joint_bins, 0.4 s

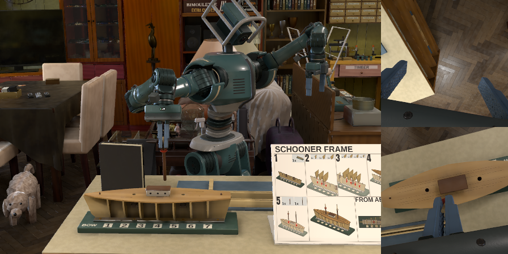R joints 121 105 -96 85 -111 95 28, 297 -714 257, 23 -29 -93, -79 -61 -1, 5. L joints 130 30 -109 103 -56 85 -114, 405 101 317, 0 0 -100, 0 100 0, 110. Torso joints 491. Base. Camera 1262 -1717 667, -63 74 -25, 76 65 -2

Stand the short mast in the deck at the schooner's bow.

131 132 133 78 123 113 76 0 128 128 128 128 128 128 128 255 128 128 128 128
